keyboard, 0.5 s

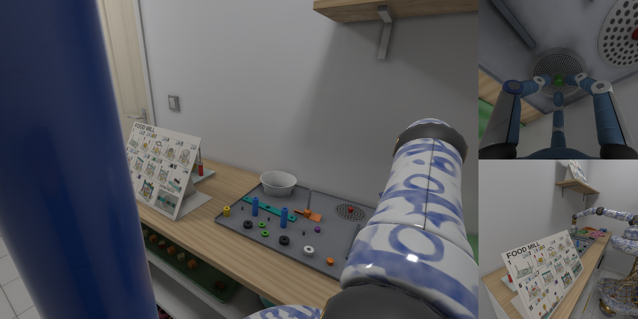R 515 470 630, 4 100 6, 16 -6 99, 29, tips 0 -22 146, 19 11 146, -19 11 147. Base. Camera 504, 0 38 92, 100 0 0

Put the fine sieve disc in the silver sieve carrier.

> a1 f9 x9 thumb 0 3 0 index -2 -1 1 middle 3 -2 1
